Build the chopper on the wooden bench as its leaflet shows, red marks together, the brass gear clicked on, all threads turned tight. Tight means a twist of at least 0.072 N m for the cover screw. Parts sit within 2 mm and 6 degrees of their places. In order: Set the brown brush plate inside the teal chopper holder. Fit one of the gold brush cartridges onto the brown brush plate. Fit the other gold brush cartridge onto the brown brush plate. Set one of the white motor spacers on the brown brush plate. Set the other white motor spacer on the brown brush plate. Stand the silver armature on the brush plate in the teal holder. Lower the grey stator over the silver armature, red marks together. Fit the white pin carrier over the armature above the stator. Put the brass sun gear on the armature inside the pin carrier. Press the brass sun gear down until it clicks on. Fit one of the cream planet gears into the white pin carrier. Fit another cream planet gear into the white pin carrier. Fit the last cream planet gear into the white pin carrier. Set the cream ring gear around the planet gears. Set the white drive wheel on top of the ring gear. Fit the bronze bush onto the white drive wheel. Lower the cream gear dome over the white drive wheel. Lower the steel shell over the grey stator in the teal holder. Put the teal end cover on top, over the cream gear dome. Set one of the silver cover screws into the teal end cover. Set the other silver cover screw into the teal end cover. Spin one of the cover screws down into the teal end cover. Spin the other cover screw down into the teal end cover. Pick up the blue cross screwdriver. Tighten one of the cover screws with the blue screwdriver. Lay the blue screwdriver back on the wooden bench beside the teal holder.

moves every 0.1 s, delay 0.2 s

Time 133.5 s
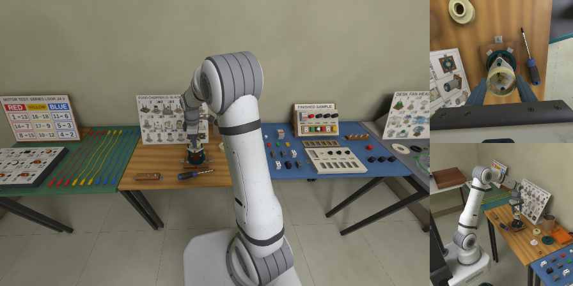C545 R472641393500600500501500400055e504531322

R500503500500500500500
R500499500
hold
hold
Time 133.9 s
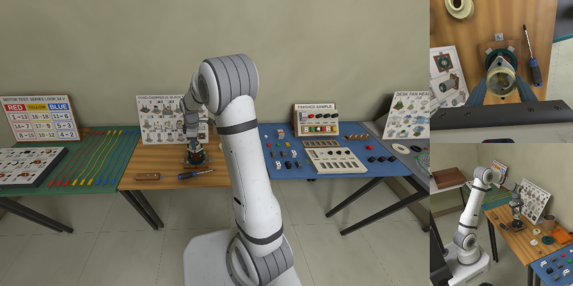C545 R472644393500600500501500400055e503532323

hold
R500500500
R500501500
R500502500500499500500
hold
R500502500
R500502500
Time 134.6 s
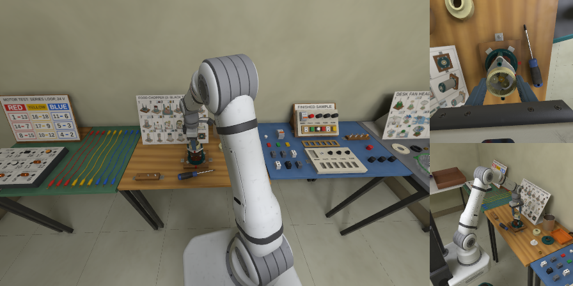C545 R472644393500600500502500400055e503532323

R500503500
R500503500
R500504500
R500504500
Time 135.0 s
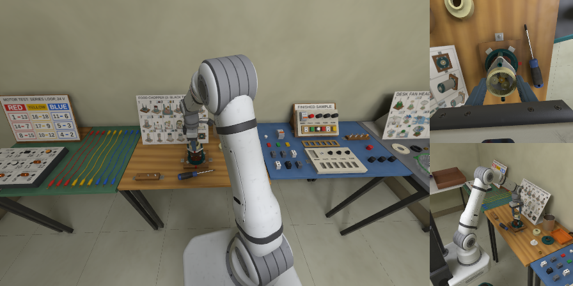C545 R472646393500600500502500400055e503532324

R501505499
R501504499
R500502500
hold
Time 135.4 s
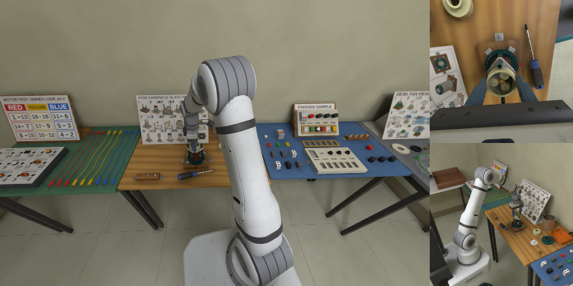C545 R472647393500600500502500400055e503533324

R500500500
hold
hold
hold
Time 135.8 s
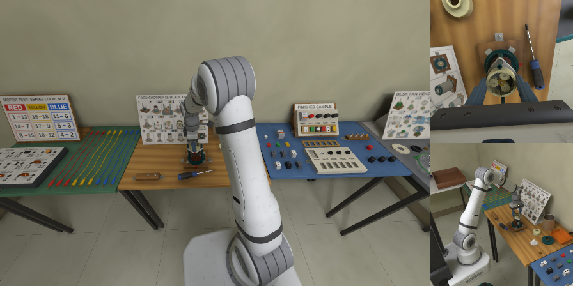C545 R472648393500600500502500400055e503533325

R500500500500500500510
R500500500500500500507
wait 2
R500496500
R500488500
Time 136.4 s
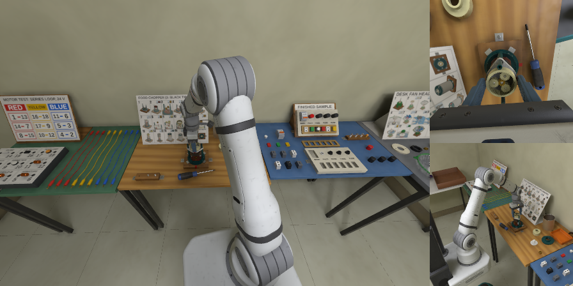C545 R472648393500600500502500400062e503533325

R503481500
R510477500
R521479501
R536489502
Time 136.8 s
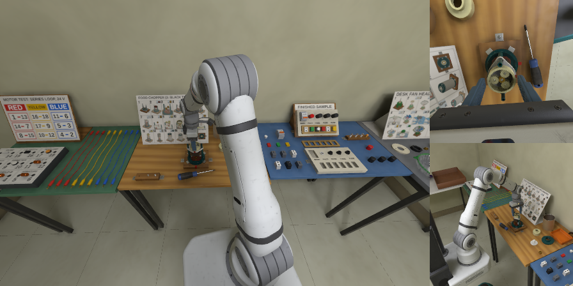C545 R473642393500600500502500400062e505530321

R547499503500501500471
R551508503
R550514502
R548521502
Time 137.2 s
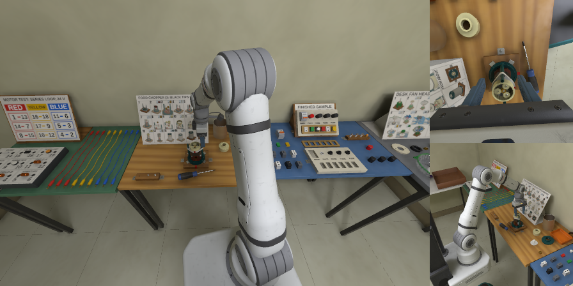C545 R489639394499600500501500400056e513528320

R547526502
R546527503
R546527503
R545527502
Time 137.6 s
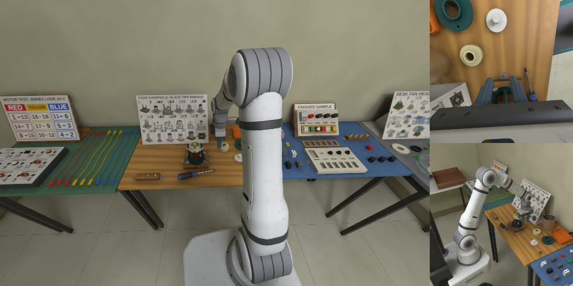C545 R509648394499600500501500400033e520530324

R543526502
R536523502
R528519502
R518515501
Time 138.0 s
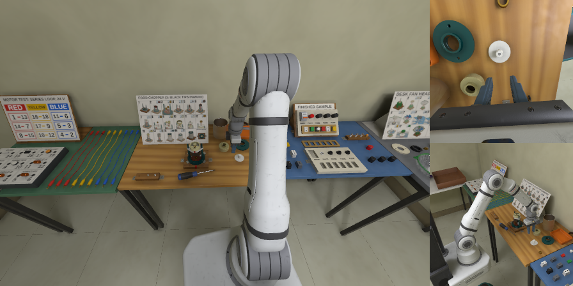C545 R528659395499600500501500400033e528534331

R509510500
R503505500
hold
hold
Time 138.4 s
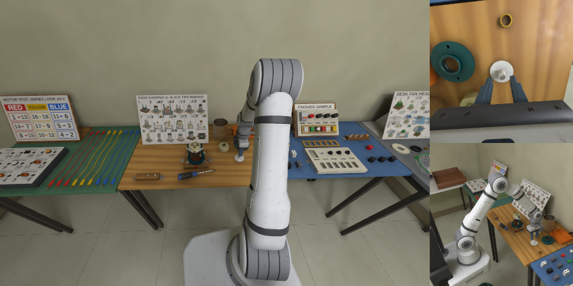C545 R534665395500600500501500400033e530536334

hold
R500504499
R500509499
R501514500
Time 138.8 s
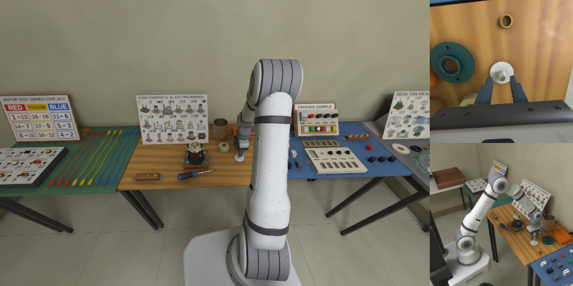C545 R535666395500600500501500400033e530536334

R501515500
R500513500
R500509500
R500504500
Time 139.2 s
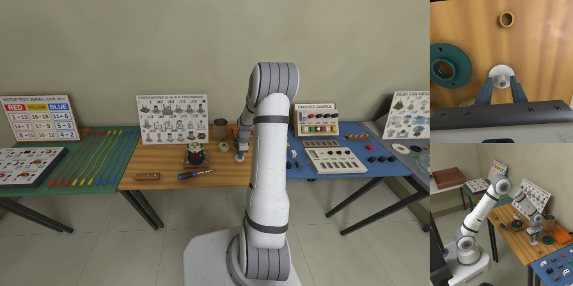C545 R535672395500600500501500400033e531539338

hold
hold
R500500500500499500468
hold
hold
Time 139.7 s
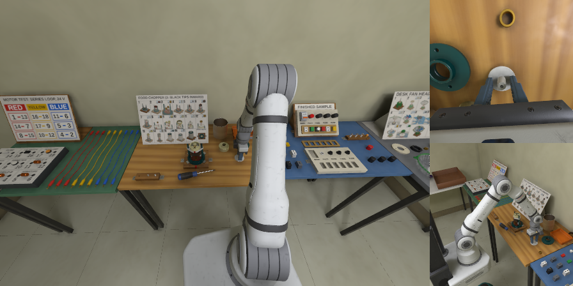C545 R535673395500600500501500400033e531540339

hold
hold
hold
hold
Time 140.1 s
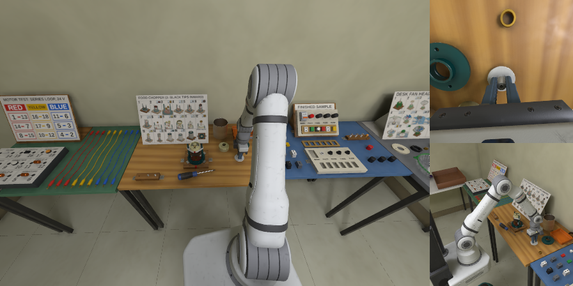C545 R535673395500600500502500400015e531540339

hold
R498492499
R494482499
R483472499
R473467498
R464466498
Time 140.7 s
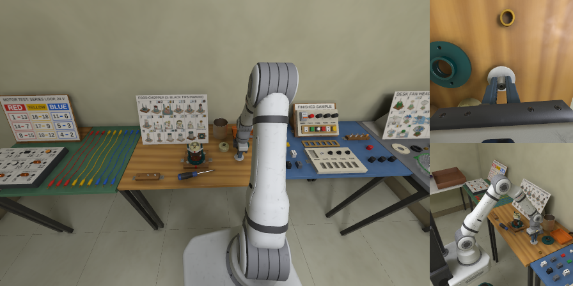C545 R533668395500600500502500400015e529537335

R460466497
R458467498
R458467498
R458467498
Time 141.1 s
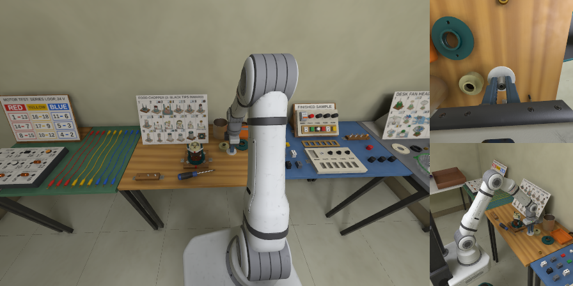C545 R518654394500600500502500400015e521530326

R458468497500501501500
R456471497
R454476497
R451484498500500500500
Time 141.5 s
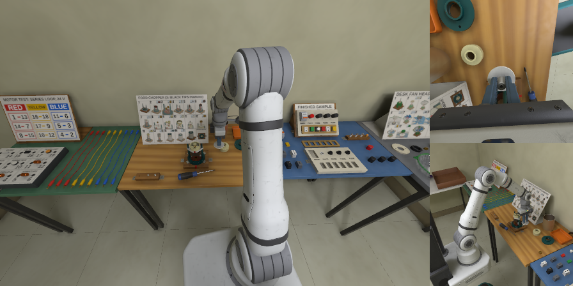C545 R500640394500600500501500400015e515527319

R450492498
R457502498
R467509498
R481513499
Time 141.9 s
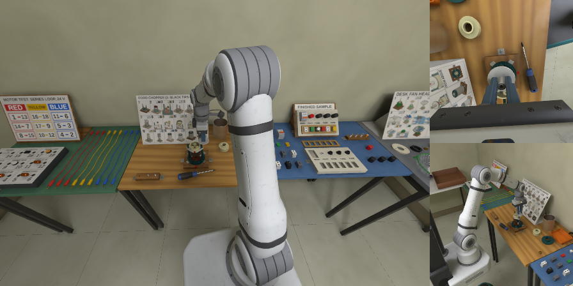C545 R479634393500600500501500400015e507528319

R492513499
R498508499
hold
hold
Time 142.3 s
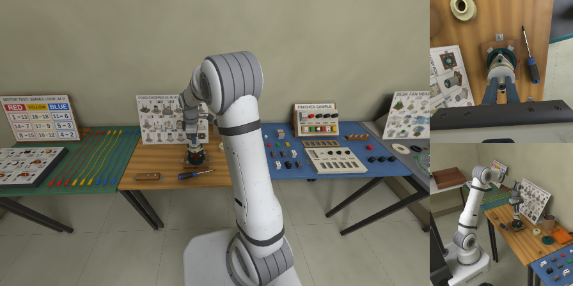C545 R472640392500600500501500400015e504530321

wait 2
R501500501
R501501501
hold
R500502499
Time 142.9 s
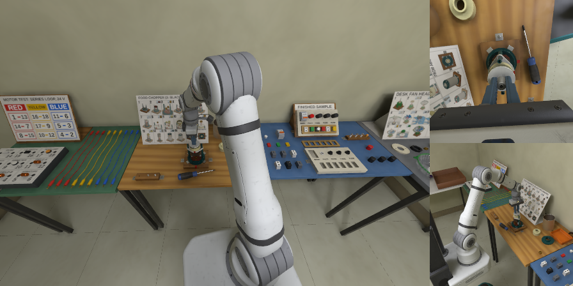C545 R472640393500600500501500400015e504530321

R500502499
R500503500
R500503500
R500503500
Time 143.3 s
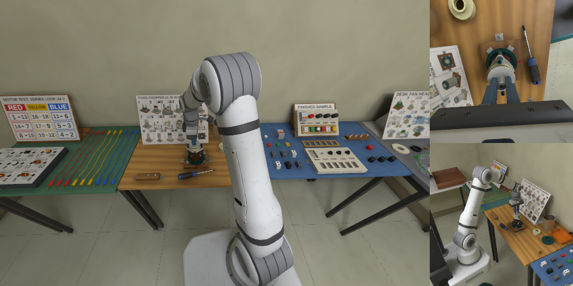C545 R472641393500600500501500400015e504531321

R500502500
R500502500
hold
hold
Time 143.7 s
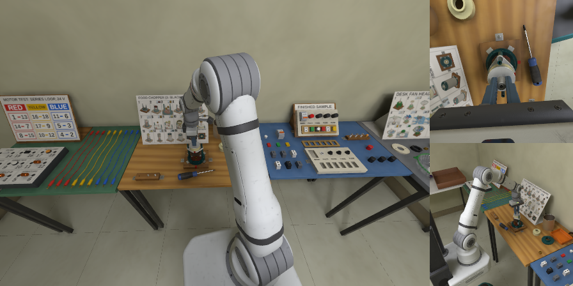C545 R472642393500600500501500400015e504531322

hold
R500500500500500500510
R500500500500500500506
hold
hold
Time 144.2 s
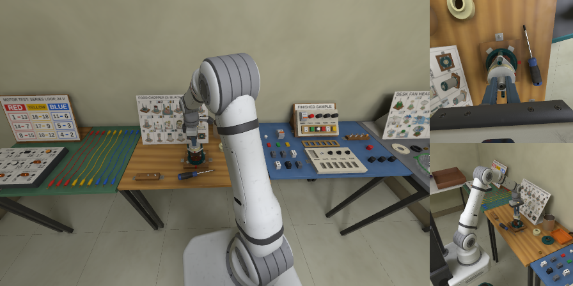C545 R472642393500600500501500400020e504531322

R500495500
R500487500
R505480499
R514477499
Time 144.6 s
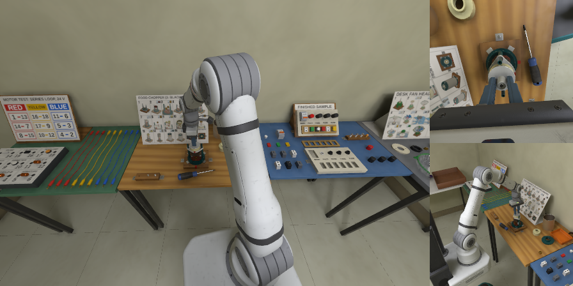C545 R472640393500600500501500400021e504530321

R527482500
R540492500
R549502500499500500519
R553509500
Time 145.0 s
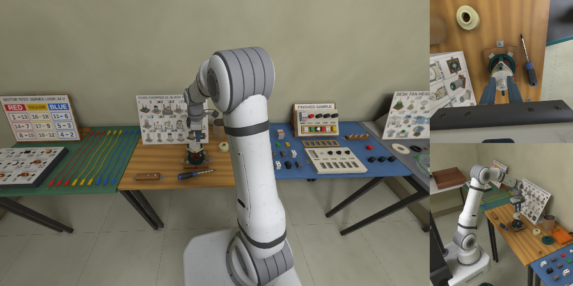C545 R483633393499600500501500400021e510527317

R552514500
R551517500
R551518500
R551519500
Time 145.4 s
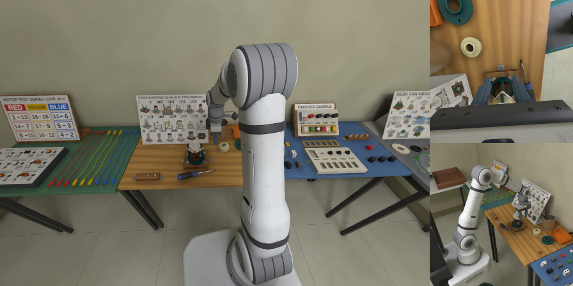C545 R504638392499600500501500400040e518526317

R551519499
R551518499
R551518500
R550518500
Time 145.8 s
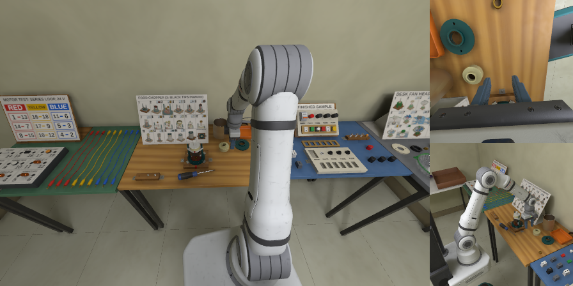C545 R526646392499600500501500400040e527527321

R550519500
R551518500
R551518500
R550518500
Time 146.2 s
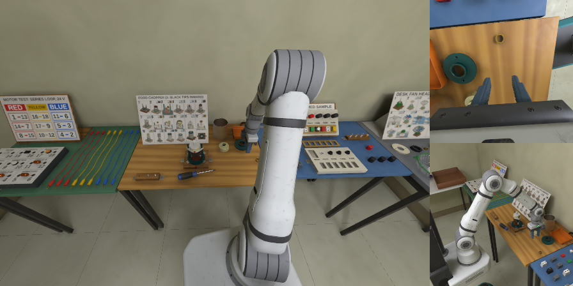C545 R548654392499600500501500400040e536531326

R546518500
R539516500
R529514500
R518511500
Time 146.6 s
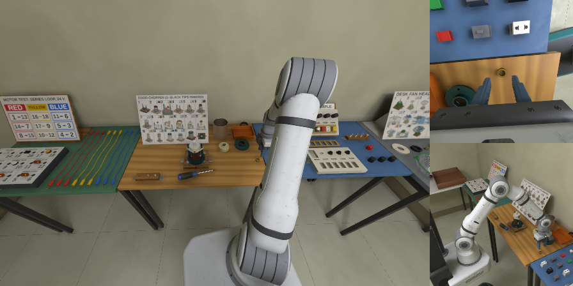C545 R567662391499600500501500400040e546536330

R509508500
hold
hold
R500500499
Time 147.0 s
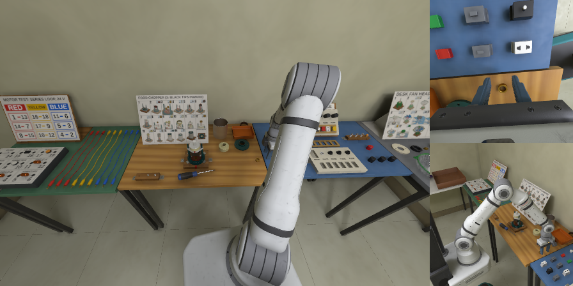C545 R572665391500600500501500400040e550538332

hold
R500500500
R499500500
R495503500501499500500
R490507500
R483511500
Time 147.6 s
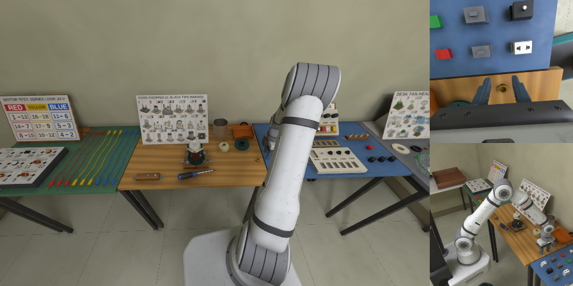C545 R571666391500600500502500400040e549538332

R479515500
R480516500
R484515499
R491512499
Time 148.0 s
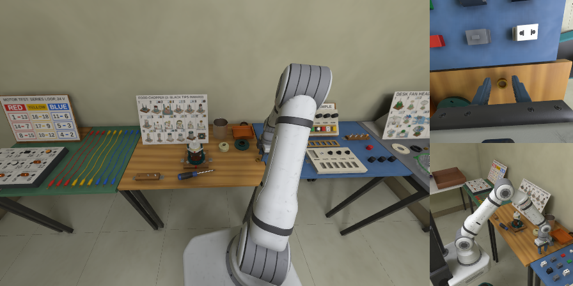C545 R564672391500600500502500400040e546540336

R496510500
R499506500
hold
hold
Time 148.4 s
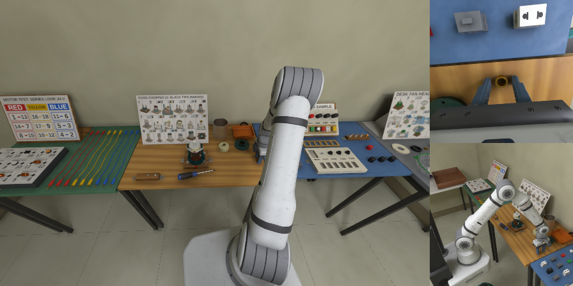C545 R561676391500600501502501400040e546542338

R501499500500500500460
hold
hold
hold
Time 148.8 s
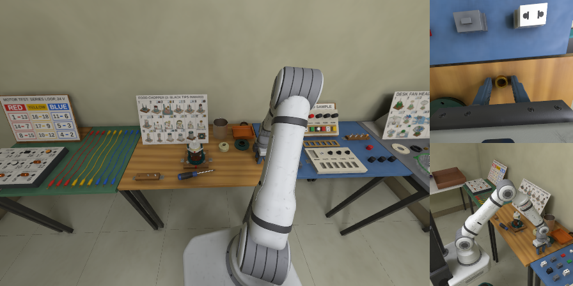C545 R561676391500600501502501400028e546542338

hold
hold
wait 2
R497492500
R493483500
